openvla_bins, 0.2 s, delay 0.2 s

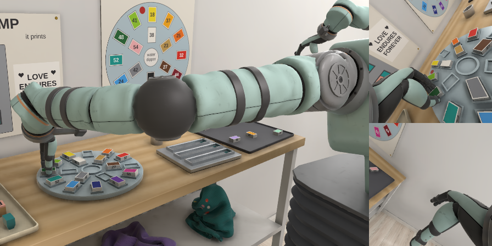R 424 -203 1301, -5 95 31, -54 -29 79, 81, tips 13 -10 103, 18 89 104, 3 90 105. L -304 100 834, -7 94 34, 34 34 -88, 14, tips 13 -25 105, 18 -51 106, 3 -52 105. Base. Camera 1199, 5 -95 -31

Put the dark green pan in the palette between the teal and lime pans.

128 128 128 128 128 128 255 128 128 128 128 128 128 128 128 128 128 128 128 128 128 128 55 128 131 128 128 125 128 128 127 128 128 128 128
